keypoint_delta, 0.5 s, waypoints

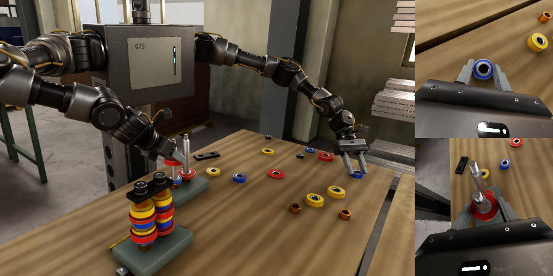R -93 379 786, 46 67 58, 78 0 -62, 59. L 562 497 935, 9 67 -74, -99 1 -12, 43. Base. Camera 518, 1 37 93, 100 -2 0

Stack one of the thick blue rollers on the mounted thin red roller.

R500555499488499510510498495 L501500501508499501488501498 B500500500
